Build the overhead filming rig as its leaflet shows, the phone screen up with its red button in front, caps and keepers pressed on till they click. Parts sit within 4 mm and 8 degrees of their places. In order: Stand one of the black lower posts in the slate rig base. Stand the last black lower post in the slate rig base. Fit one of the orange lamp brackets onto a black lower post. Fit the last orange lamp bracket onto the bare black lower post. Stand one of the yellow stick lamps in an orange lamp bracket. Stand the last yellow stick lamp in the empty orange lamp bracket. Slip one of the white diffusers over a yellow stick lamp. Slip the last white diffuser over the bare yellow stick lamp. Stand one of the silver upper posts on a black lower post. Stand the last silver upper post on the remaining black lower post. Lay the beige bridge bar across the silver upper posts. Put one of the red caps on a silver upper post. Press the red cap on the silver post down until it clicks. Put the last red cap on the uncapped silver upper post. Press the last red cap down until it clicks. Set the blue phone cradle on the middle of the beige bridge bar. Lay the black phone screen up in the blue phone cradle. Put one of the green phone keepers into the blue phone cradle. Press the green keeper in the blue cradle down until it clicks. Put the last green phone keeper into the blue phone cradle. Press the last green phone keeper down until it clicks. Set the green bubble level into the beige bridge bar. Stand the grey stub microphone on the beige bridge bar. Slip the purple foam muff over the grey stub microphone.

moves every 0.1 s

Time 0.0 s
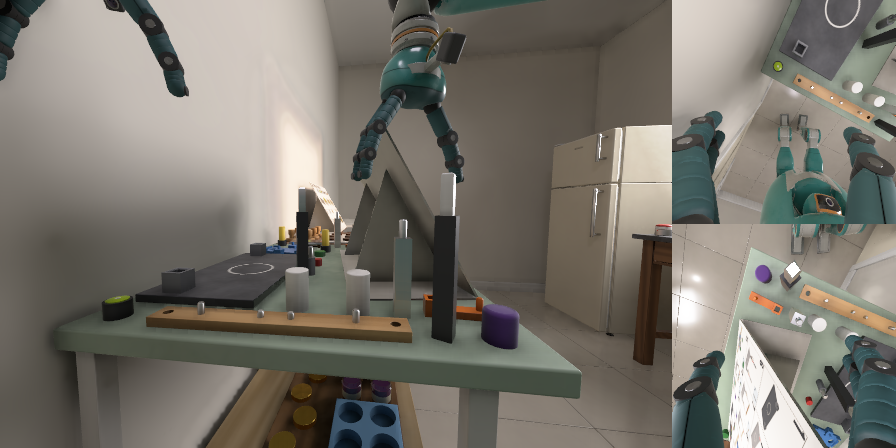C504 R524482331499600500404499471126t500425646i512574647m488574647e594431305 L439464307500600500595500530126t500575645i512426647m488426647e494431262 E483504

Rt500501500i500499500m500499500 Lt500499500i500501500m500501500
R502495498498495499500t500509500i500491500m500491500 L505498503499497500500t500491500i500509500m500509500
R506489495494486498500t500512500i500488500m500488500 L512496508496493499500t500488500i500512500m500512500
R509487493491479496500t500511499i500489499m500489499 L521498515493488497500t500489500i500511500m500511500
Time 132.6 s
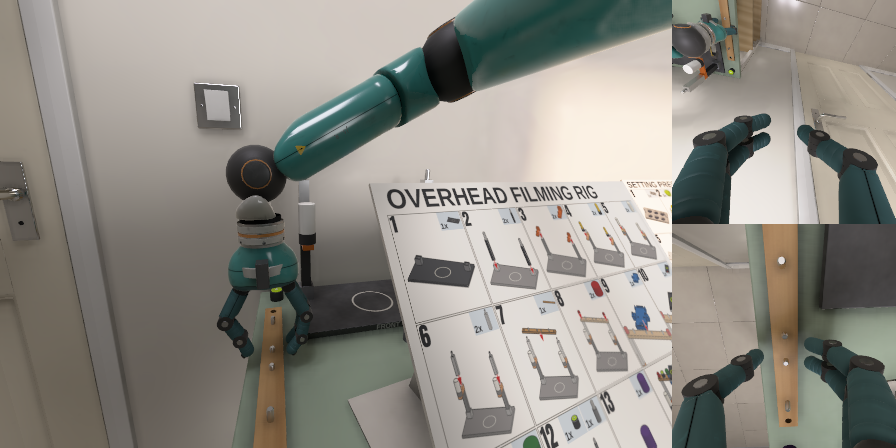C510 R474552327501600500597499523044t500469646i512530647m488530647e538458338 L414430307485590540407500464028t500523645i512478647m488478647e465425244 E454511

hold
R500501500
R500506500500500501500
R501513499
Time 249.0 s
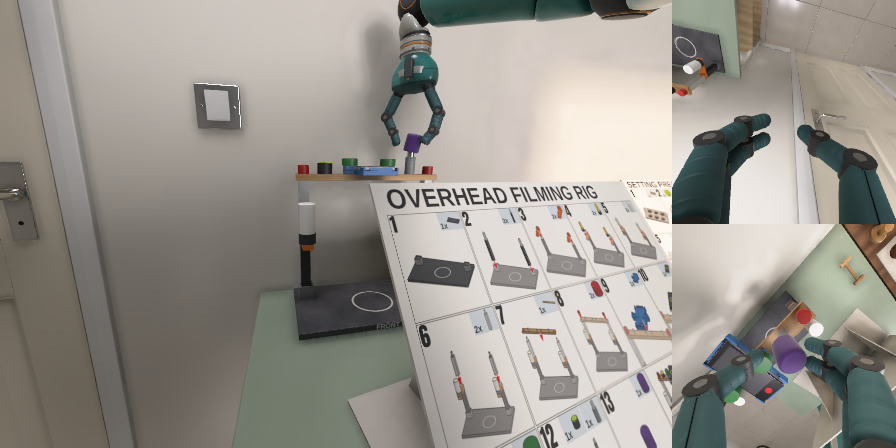C510 R538473382500600504586502449044t500469646i512530647m488530647e583439326 L414430307485590540407500464028t500523645i512478647m488478647e465425244 E454511

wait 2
R500500499t500505500i500495500m500494500
R500500498501501500500
Rt500505500i500495500m500494500
Rt500505500i500495500m500495500
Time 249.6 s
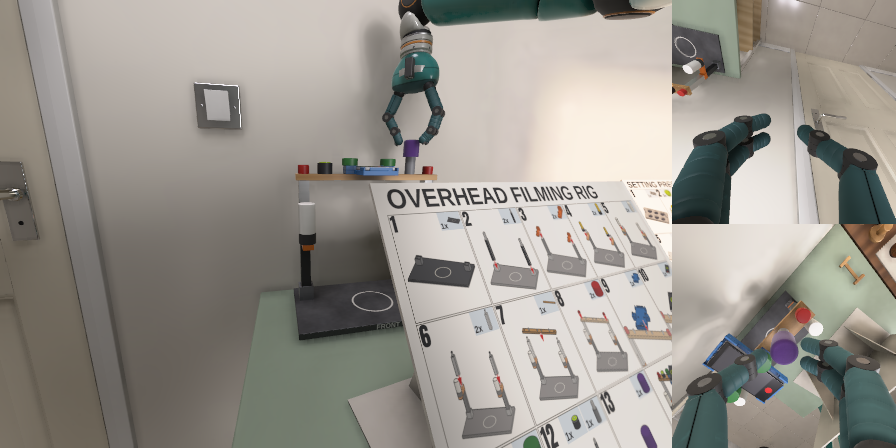C510 R538473381500600505585502448034t500474646i512526647m488525647e584439325 L414430307485590540407500464028t500523645i512478647m488478647e465425244 E454511

Rt500503499i500498499m500497499
Rt500507498i500495499m500494499
Rt500502500i500499500m500498500
Rt500506499i500496499m500496499
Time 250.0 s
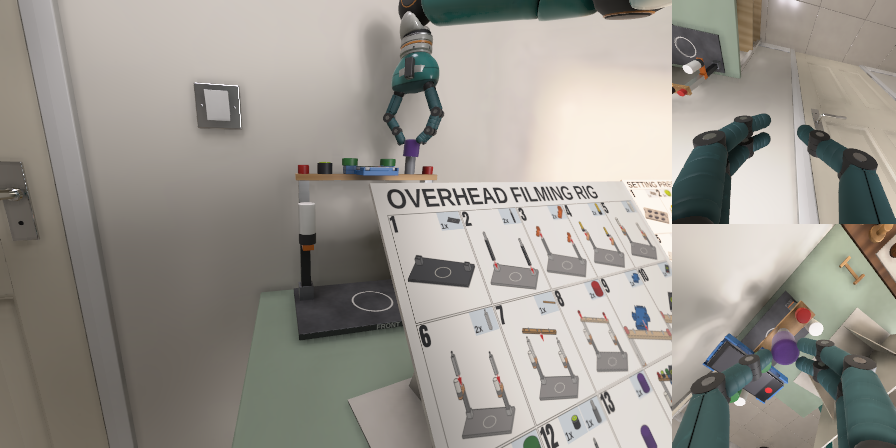C510 R538473381500600505585502448025t500479645i512522646m488520646e584439325 L414430307485590540407500464028t500523645i512478647m488478647e465425244 E454511

Rt500508497i500494498m500494498
R500502500t500505498i500495499m500496499
R500504500t500503499
R500505500t500501500i500497500m500498500
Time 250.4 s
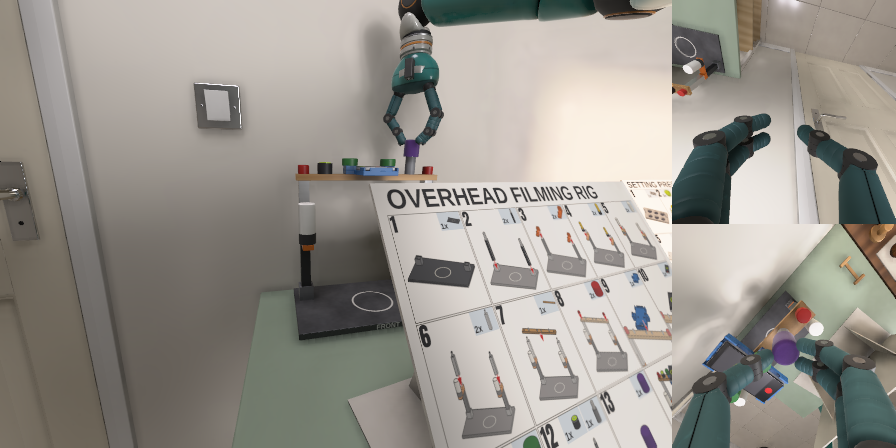C510 R538474381500600505585502448023t500480644i512521646m488519646e584439325 L414430307485590540407500464028t500523645i512478647m488478647e465425244 E454511

R500500500t500501500i500499500m500499500
Rt500501500
hold
hold
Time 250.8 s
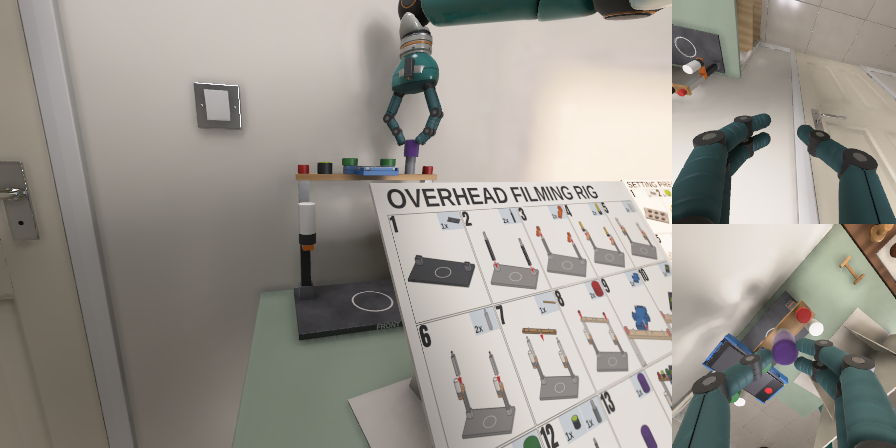C510 R538473381500600505585502448023t500479645i512521646m488519646e584439325 L414430307485590540407500464028t500523645i512478647m488478647e465425244 E454511

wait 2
Rm500500501
R500500501t500501500m500500501
Rt500499500i500501500m500500499
Rt500498500i500502500m500502499
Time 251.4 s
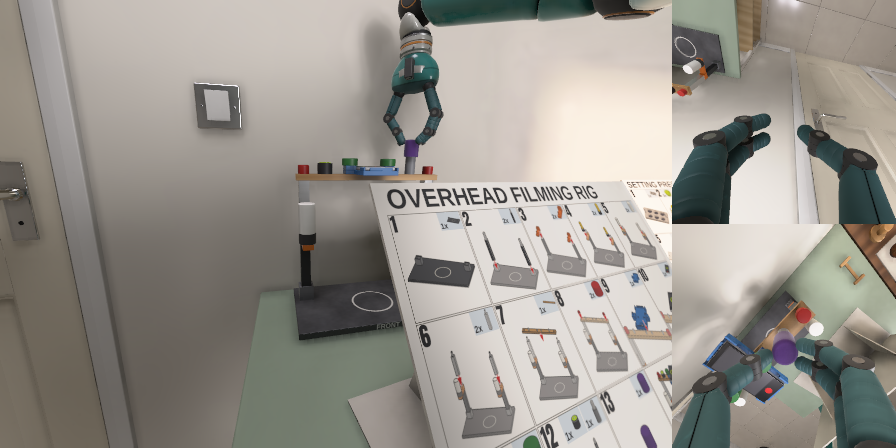C510 R538473381500600505585502448024t500479645i512521646m488519647e584439326 L414430307485590540407500464028t500523645i512478647m488478647e465425244 E454511

R500500500t500496500i500503500m500503500
Rt500496500i500505500m500505500
Rt500494500i500506500m500508500
Rt500495500m500507500
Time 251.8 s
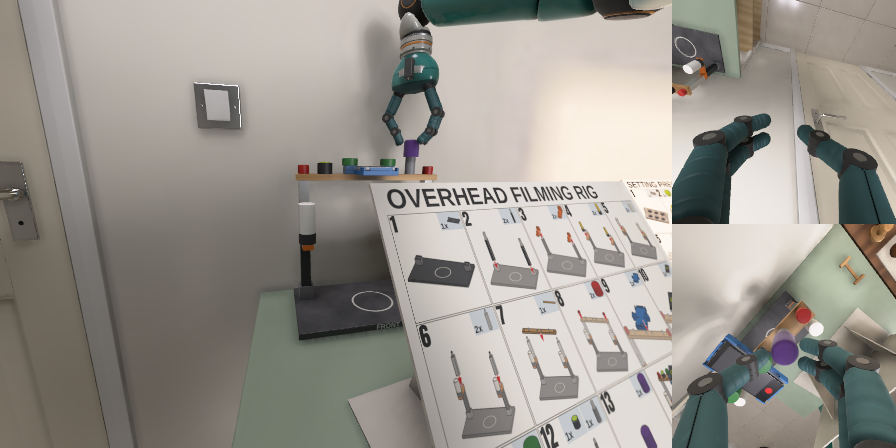C510 R538473381500600505585502448033t500474645i512526646m488524646e584439326 L414430307485590540407500464028t500523645i512478647m488478647e465425244 E454511

Ri500503501
Rt500498501
hold
Rt500499500
R500499500
hold
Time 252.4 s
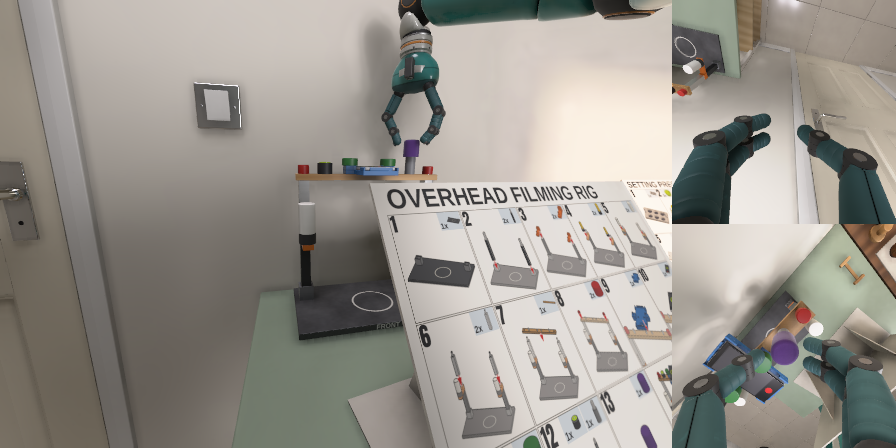C510 R538473381500600505585502448041t500470645i512529647m488528646e584439326 L414430307485590540407500464028t500523645i512478647m488478647e465425244 E454511

R500498500
R500491499502500501500
R499482498506501503500
R496484490512503505500
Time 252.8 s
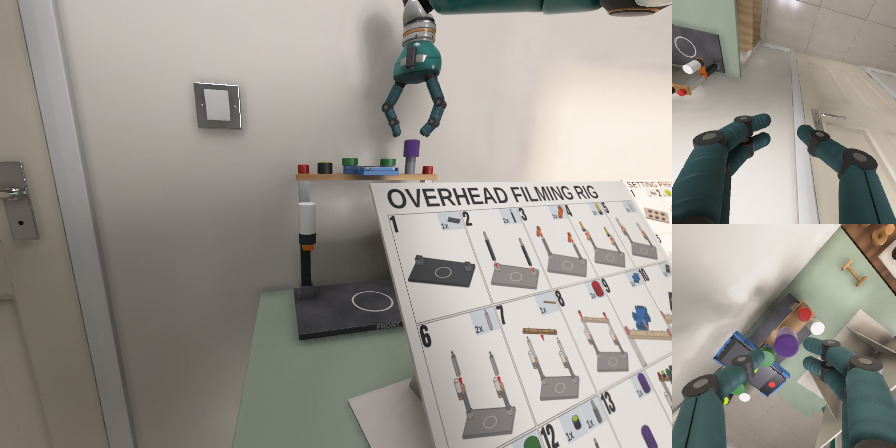C510 R537468381497599511584508447042t500470645i512529647m488528646e585438325 L414430307485590540407500464028t500523645i512478647m488478647e465425244 E454511

R493494478517504506500
R488508466515503505500
R484522458507501502500
R482531457504501501500
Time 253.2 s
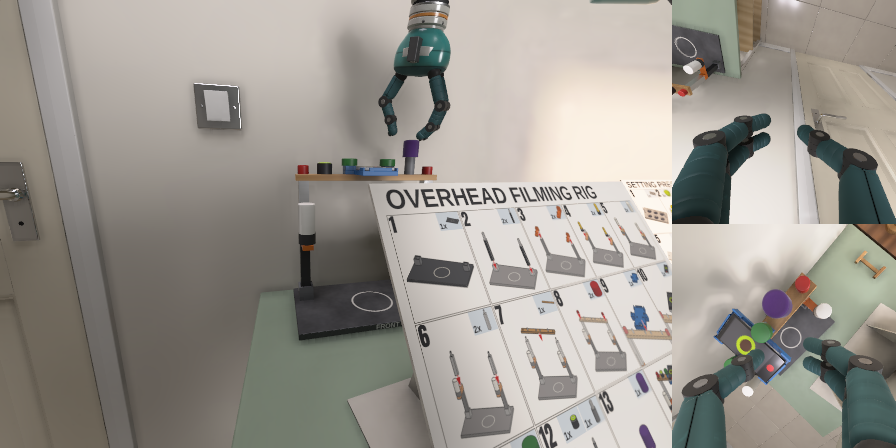C510 R531474366493596529582522447042t500470645i512529647m488528646e597442318 L414430307485590540407500464028t500523645i512478647m488478647e465425244 E454511

R484535461507502503500
R488535468512502505500
R491532476514503505500
R494528484511502504500
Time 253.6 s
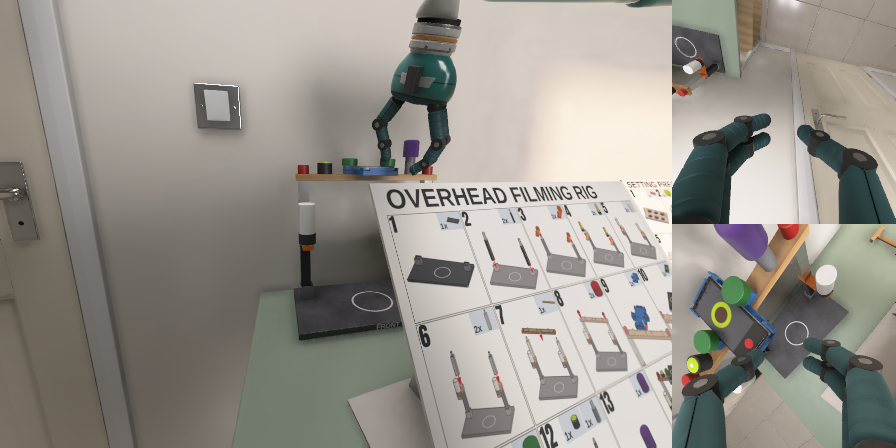C510 R526488354490588546578536448042t500470645i512529647m488528646e604445313 L414430307485590540407500464028t500523645i512478647m488478647e465425244 E454511

R496523493
R498515500501500501500
R499506505
R499501506
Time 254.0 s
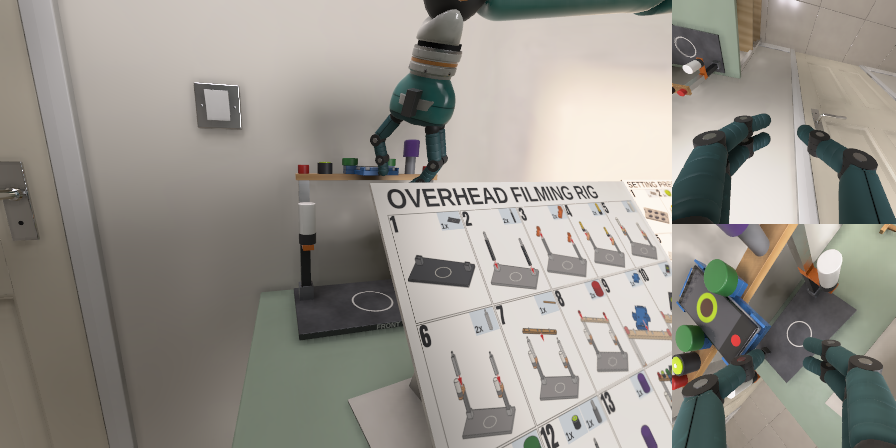C510 R526493355489587549577539449041t500470645i512529647m488528646e606445312 L414430307485590540407500464028t500523645i512478647m488478647e465425244 E454511

R499499506
R499498507
R499498507
R498498507
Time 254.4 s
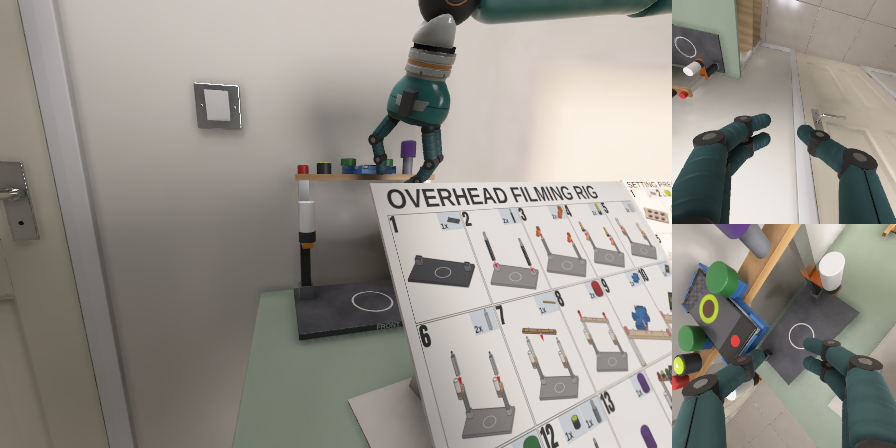C510 R525492358489587548577538449041t500470645i512529647m488528646e605445312 L414430307485590540407500464028t500523645i512478647m488478647e465425244 E454511

R498499506
R498499506
R499498507t500499501
R499499505
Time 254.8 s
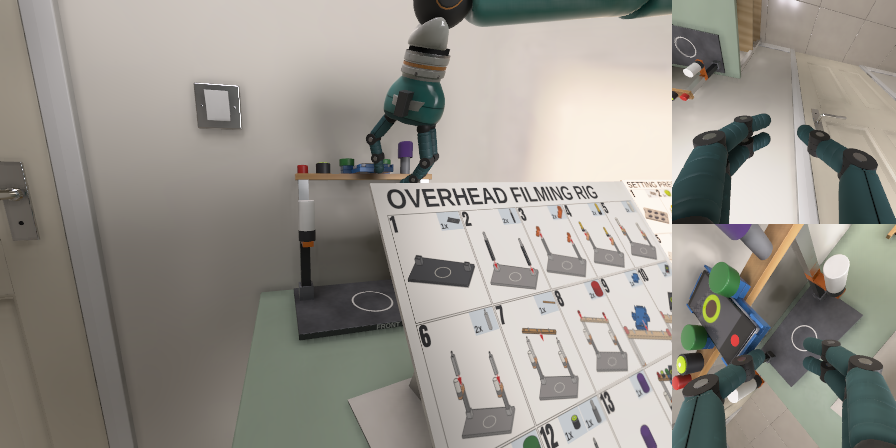C510 R524491360488587548577539449041t500471645i512529647m488528646e604444313 L414430307485590540407500464028t500523645i512478647m488478647e465425244 E454511

hold
R500500501
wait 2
R500500500
R501500498501501499500t500497500
R501501496
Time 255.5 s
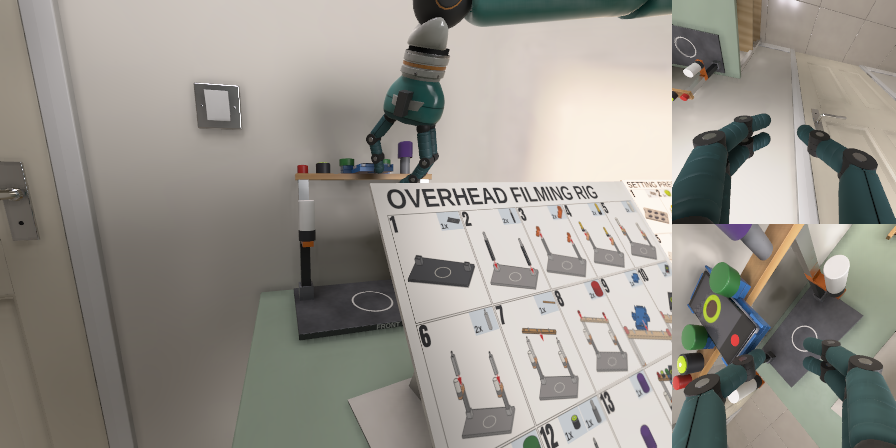C510 R525491360489587549577539449041t500470646i512529647m488528646e603444314 L414430307485590540407500464028t500523645i512478647m488478647e465425244 E454511

R501501495
R501501496
R501501496t500501500
R501501496
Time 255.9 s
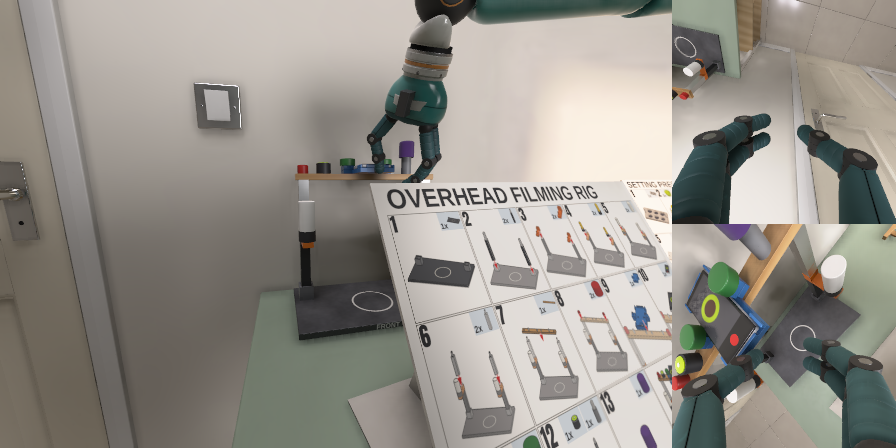C510 R525492358490586549577538449043t500469646i512529647m488528646e604444313 L414430307485590540407500464028t500523645i512478647m488478647e465425244 E454511

R501501497
R501502496
R501502495e502504500
R502501493
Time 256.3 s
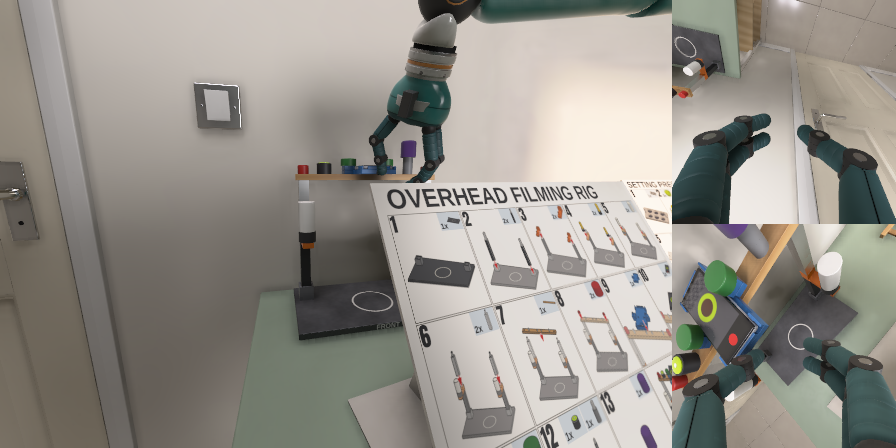C510 R526493356490587549577538449042t500470646i512529647m488528646e605445313 L414430307485590540407500464028t500523645i512478647m488478647e465425244 E454511

R502500491
R502494491498500498500
R502483494495500497500
R505475491489500495500
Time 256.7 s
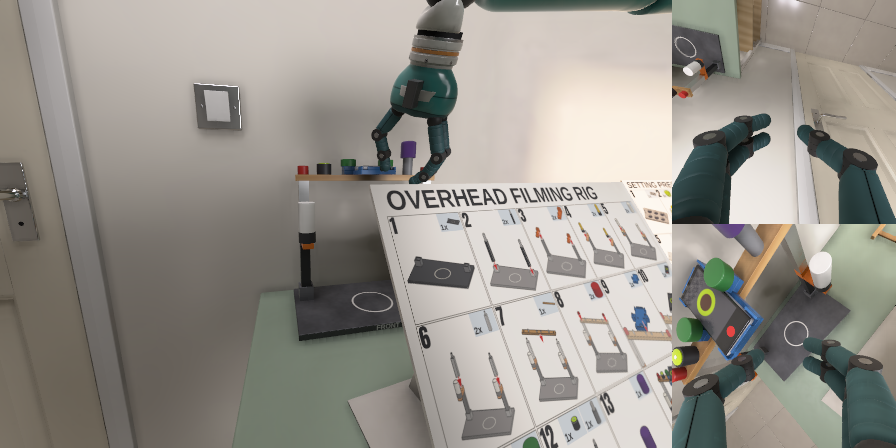C510 R527489353491588546578535448042t500470646i512529647m488528646e605445313 L414430307485590540407500464028t500523645i512478647m488478647e465425244 E454511

R510473482483501492500
R514473470481500495500
R516475461482500501500
R516480457488501504500
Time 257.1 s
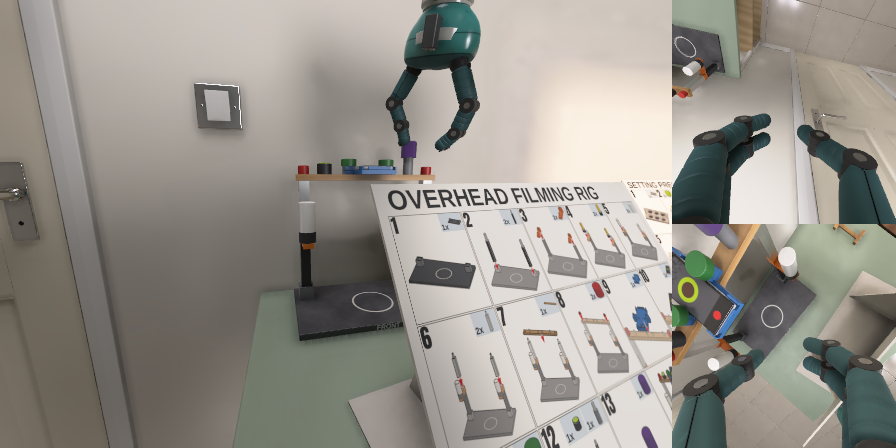C510 R532478340496597523579517442042t500470646i512529647m488528646e604444313 L414430307485590540407500464028t500523645i512478647m488478647e466425244 E454511

R513485457493501503500
R507491461493500502500
R503497467489499500500
R500504476487500497500
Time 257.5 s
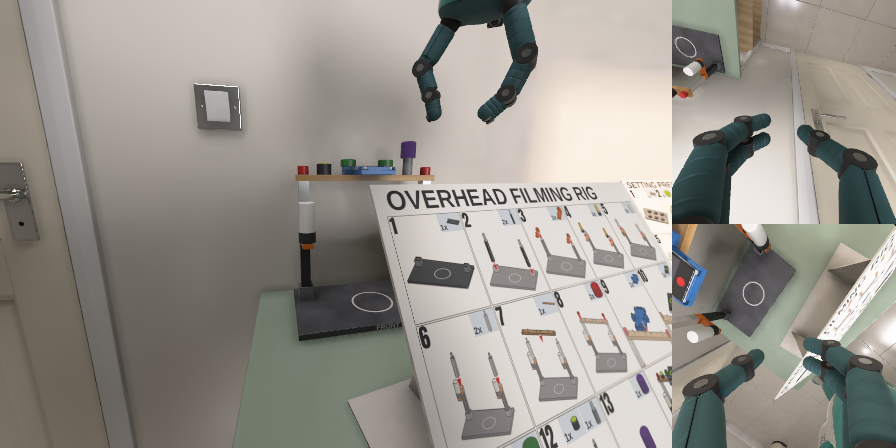C510 R536474323493599511579512440042t500470646i512529647m488528646e608446310 L414430307485590540407500464028t500523645i512478647m488478647e465425244 E454511

R499510486489500493500
R499509493493500493500
hold
hold
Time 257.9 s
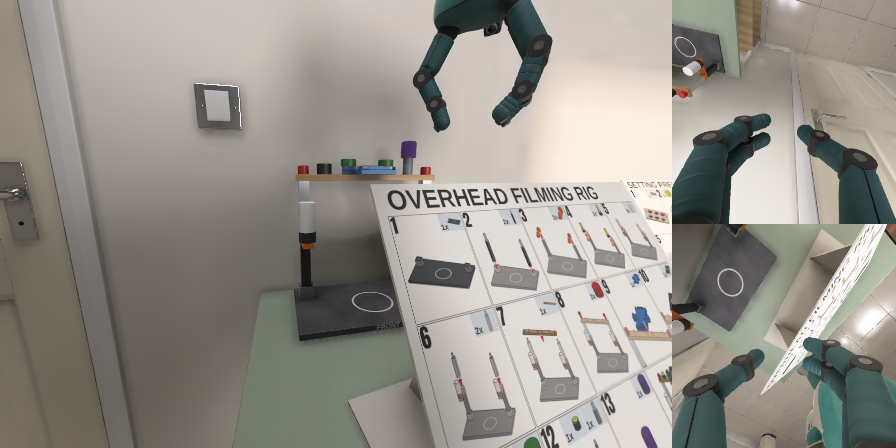C510 R536477319501600500579500439042t500470646i512529647m488528646e605444312 L414430307485590540407500464028t500523645i512478647m488478647e465425244 E454511

hold
hold
hold
hold
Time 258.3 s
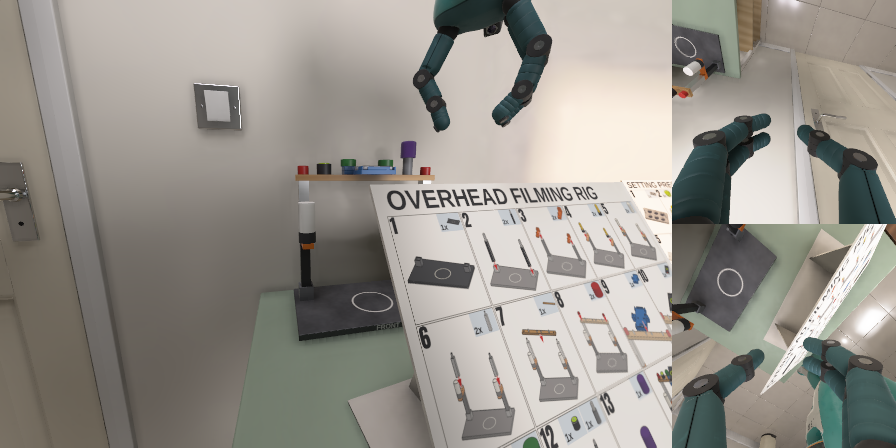C510 R536477319500600500579500439042t500470646i512529647m488528646e605444312 L414430307485590540407500464028t500523645i512478647m488478647e465425244 E454511

hold
hold
hold
hold
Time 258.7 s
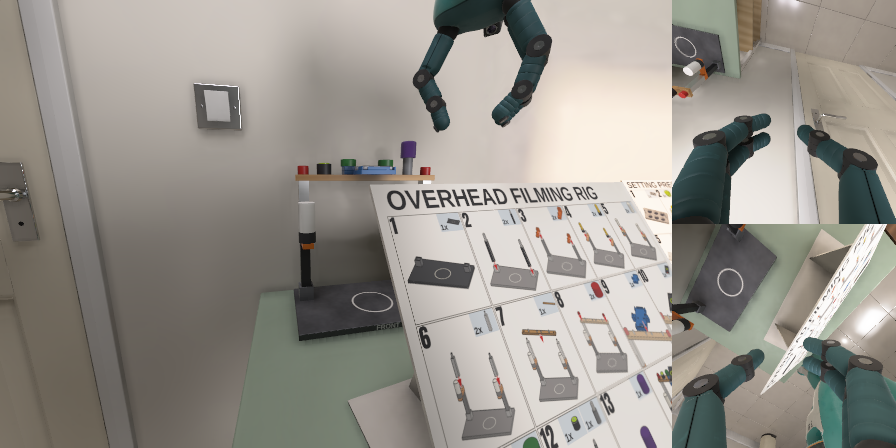C510 R536477319500600500579500439042t500470646i512529647m488528646e605444312 L414430307485590540407500464028t500523645i512478647m488478647e465425244 E454511

done
